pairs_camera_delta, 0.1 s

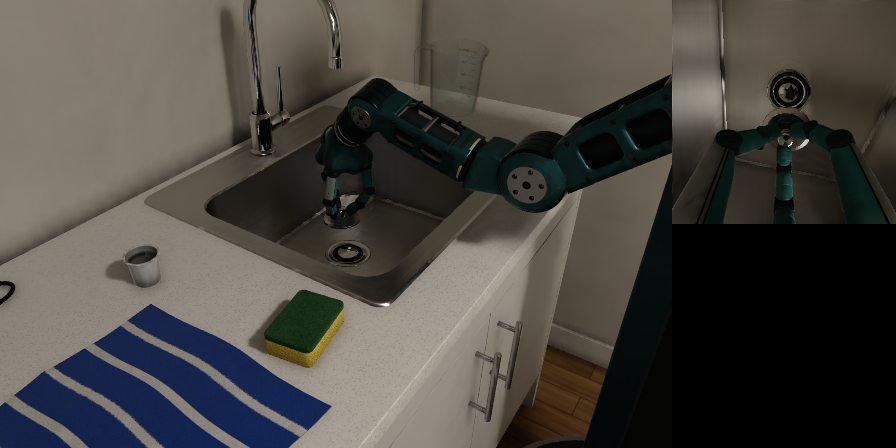R 9 -31 1071, -5 81 59, 54 51 -66, 16, tips 0 -14 152, 15 8 152, -16 9 152. Camera 1420, -3 -84 -54

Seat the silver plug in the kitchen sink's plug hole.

position x=+8 y=+4 z=+27 rotation rx=+0.6 ry=+1.8 rz=+1.8 grip=-15 thumb thumb_x=+0 thumb_y=+4 thumb_z=-2 index index_x=-6 index_y=-2 index_z=-3 middle middle_x=+8 middle_y=-2 middle_z=-3
